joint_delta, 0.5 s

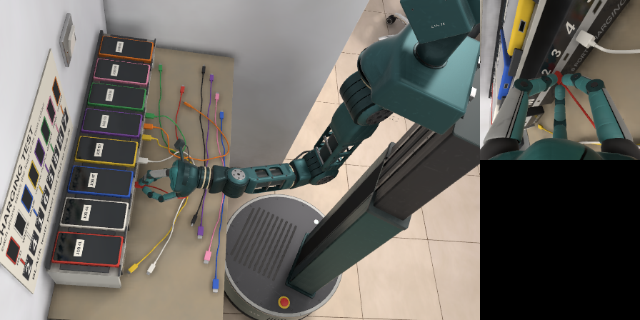R joints -43 -5 108 102 20 74, 487 272 64, 78 33 -53, -49 -21 -85, 10, tips 0 -14 153, 11 6 152, -11 6 152. Torso joints 663. Base. Camera 205 733 1228, 7 -49 -87, -89 -41 17

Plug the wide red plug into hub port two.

R496491515507504491503t500499500i502501500m499501500 B500500500
